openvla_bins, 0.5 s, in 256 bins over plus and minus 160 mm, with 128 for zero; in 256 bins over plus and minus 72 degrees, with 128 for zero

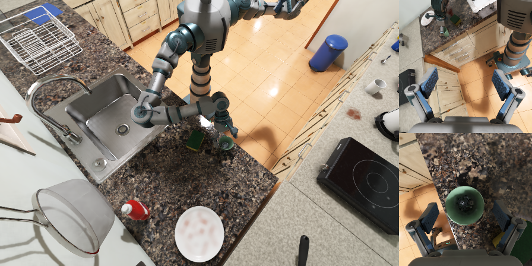R 127 44 856, 20 79 58, -88 40 -24, 96. L 379 -545 804, -55 78 30, -42 -57 71, 96. Base. Camera 845, 4 -43 -90

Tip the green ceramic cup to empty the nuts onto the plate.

131 139 137 128 128 128 255 128 128 128 128 128 128 255 128 128 128
